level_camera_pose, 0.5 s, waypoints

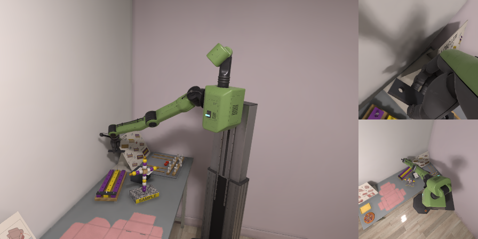R -447 685 1517, -2 100 1, -6 -1 100, 22, tips 15 29 125, 24 65 125, 6 65 125, -10 43 56. Base. Camera 895, 2 26 96, 100 -6 0
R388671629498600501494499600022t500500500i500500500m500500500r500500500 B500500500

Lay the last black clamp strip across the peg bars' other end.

R388697630498600501494499600008t501512497i499493498m500495498
